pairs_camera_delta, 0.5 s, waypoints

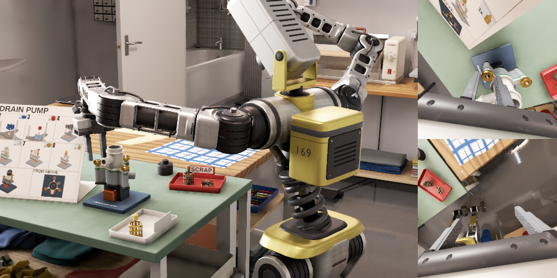R 255 -228 2060, 0 96 27, 74 -18 65, 110. L -336 49 1844, 4 96 27, 86 -17 47, 31. Base. Camera 704, 0 -96 -27

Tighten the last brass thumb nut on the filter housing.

R: position x=+0 y=+0 z=+0 | L: position x=+0 y=+15 z=+4 rotation rx=-2.7 ry=-62.6 rz=-17.8 | base forward=+0 left=+0 turn_left=+0.0
